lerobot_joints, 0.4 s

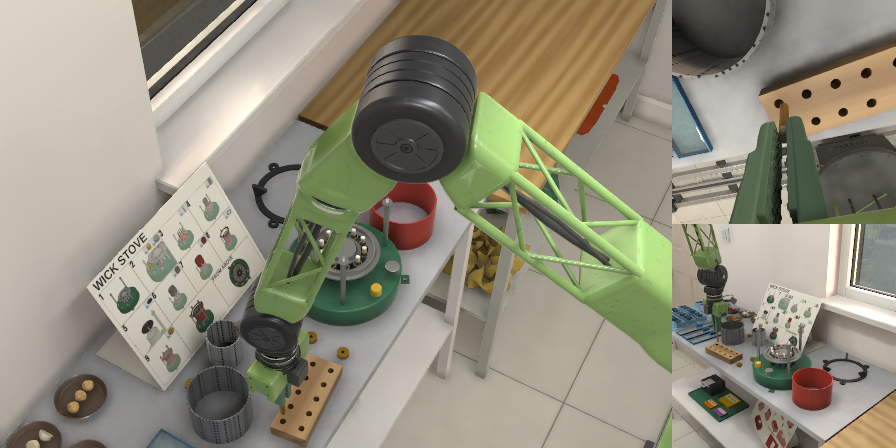R joints -19 47 116 0 17 17, 734 230 79, 0 0 -100, 3 -100 0, 7. Torso joints 609. Base. Camera 246 886 1445, 33 -57 -75, -86 -51 0
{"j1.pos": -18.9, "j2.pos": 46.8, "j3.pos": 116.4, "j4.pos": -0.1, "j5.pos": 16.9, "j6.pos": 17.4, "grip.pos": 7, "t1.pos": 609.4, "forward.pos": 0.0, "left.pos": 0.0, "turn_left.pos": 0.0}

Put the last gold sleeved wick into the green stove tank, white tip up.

{"j1.pos": -12.3, "j2.pos": 44.3, "j3.pos": 114.8, "j4.pos": -0.1, "j5.pos": 20.9, "j6.pos": 3.3, "grip.pos": 4, "t1.pos": 609.2, "forward.pos": -0.1, "left.pos": 0.0, "turn_left.pos": 0.0}
